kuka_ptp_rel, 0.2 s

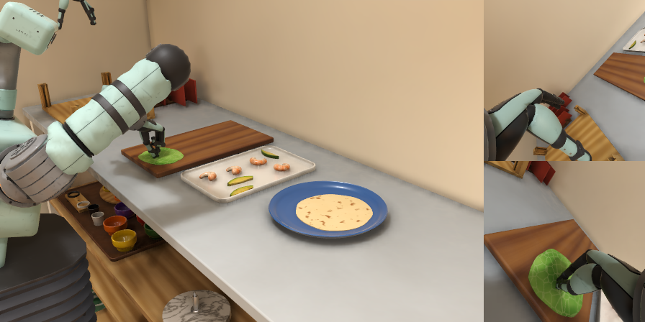R joints 135 38 -99 118 -133 83 -96, 472 43 29, 1 0 -100, 99 14 1, 0, tips 11 38 104, 14 45 106, 5 38 53. L joints 45 135 9 93 158 -102 51, 425 368 346, 0 0 -100, -100 0 0, 81, tips 13 10 103, 18 -89 104, 3 -90 105. Torso joints 117. Base. Camera -76 -1178 552, 52 76 -39, 82 -58 -5

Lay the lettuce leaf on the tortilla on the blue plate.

R: PTP_REL {A1 1.01, A2 -0.94, A3 0.69, A4 2.13, A5 -0.10, A6 1.60, A7 2.22}
